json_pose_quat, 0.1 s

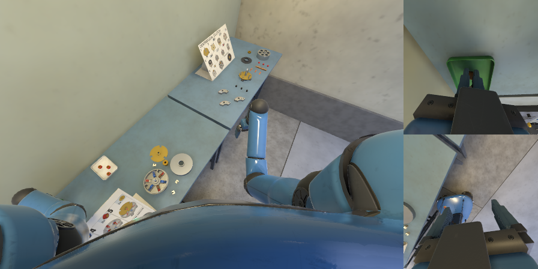R 475 -323 179, 0 0 -100, 0 -100 0, 94. L 273 732 27, -11 23 -97, -91 -42 0, 11. Base. Camera 96 -11 895, 50 -8 -86, -17 -99 0
{"right": {"position": [0.475, -0.323, 0.179], "rotation": [0.001, 1.000, 0.000, 0.001], "gripper": 0.094}, "left": {"position": [0.273, 0.732, 0.027], "rotation": [0.069, -0.837, 0.532, 0.109], "gripper": 0.011}, "base": [0.000, 0.000, 0.000]}

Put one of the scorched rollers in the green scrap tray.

{"right": {"position": [0.475, -0.324, 0.179]}, "left": {"position": [0.273, 0.732, 0.026], "rotation": [0.069, -0.836, 0.533, 0.109], "gripper": 0.026}}
